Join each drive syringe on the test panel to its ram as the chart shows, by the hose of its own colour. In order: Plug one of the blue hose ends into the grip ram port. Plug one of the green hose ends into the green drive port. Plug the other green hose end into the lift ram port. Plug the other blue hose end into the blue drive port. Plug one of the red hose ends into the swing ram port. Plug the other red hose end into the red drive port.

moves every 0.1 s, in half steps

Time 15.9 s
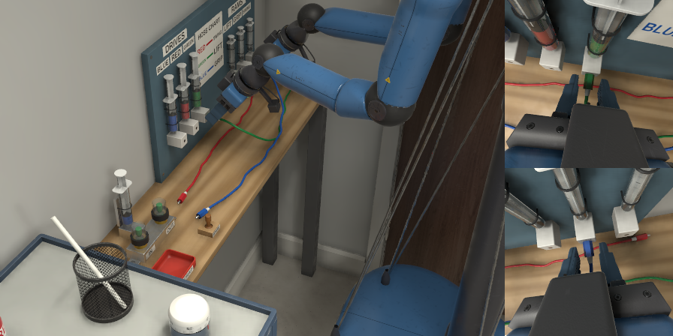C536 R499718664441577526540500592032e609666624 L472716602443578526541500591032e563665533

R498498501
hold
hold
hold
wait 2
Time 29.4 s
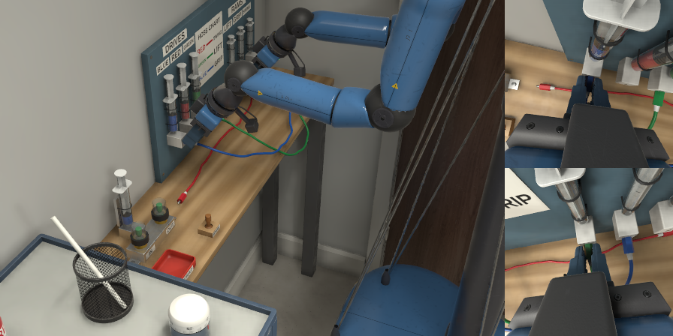C536 R492717651443579524540500592013e603665623 L459717575446582521536500593013e562665528

R502498499 L502498496
R503498498 L505498497
hold
hold
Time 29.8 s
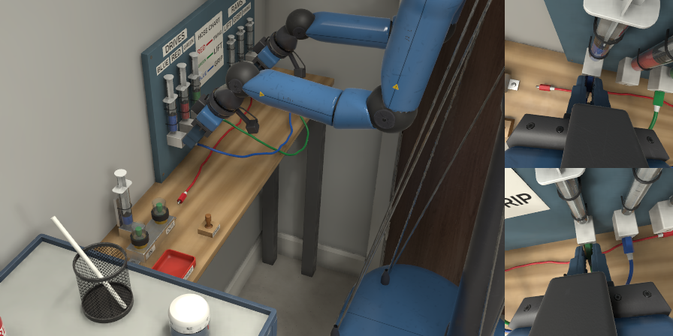C536 R492717651443578525540500592013e605666623 L459717575445581521536500593013e563666528

hold
R504498500500500500519 L502498496500500500519
hold
L504498495
hold
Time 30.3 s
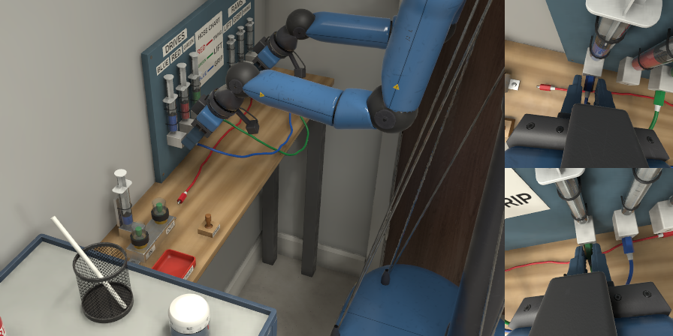C536 R492717651442578525540500592013e605666623 L459717575445581521536500593030e564666527

hold
hold
L501500502
hold
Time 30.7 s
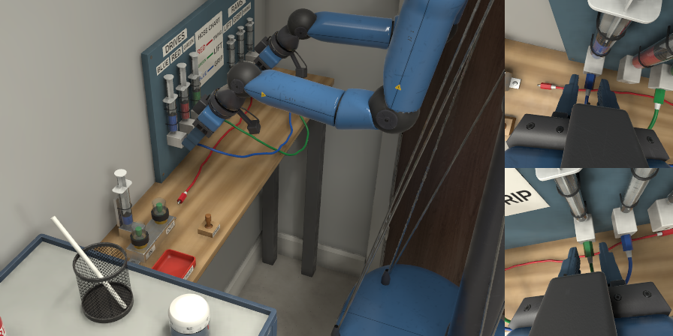C536 R493716650442578525540500592032e605666623 L460716574445581521536500593032e564666527

hold
hold
hold
R505492497 L505494497
